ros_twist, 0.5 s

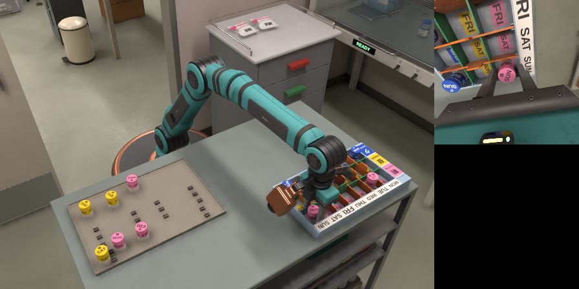R 938 -43 936, 0 0 -100, 99 -11 0, 46. Base. Camera 1380 -734 1869, -60 46 -65, 62 79 -2

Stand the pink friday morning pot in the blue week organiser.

twist: {linear: {x: -0.050, y: -0.080, z: 0.089}, angular: {x: 0.00, y: 0.00, z: 0.00}}
gripper: {position: 0.046}
cmd_vel: {linear: {x: 0.000, y: 0.000}, angular: {z: 0.000}}
